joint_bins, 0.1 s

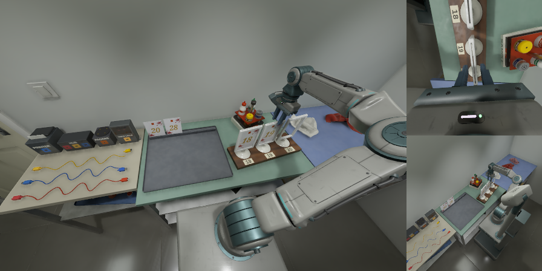R joints 88 52 85 93 -53 84 83, 458 -326 248, 0 -1 -100, 99 15 0, 28. Torso joints 554. Base. Camera 1 136 714, 66 -12 -74, -17 -98 0

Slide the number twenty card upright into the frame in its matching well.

128 127 129 127 130 129 127 65 128 128 128 128
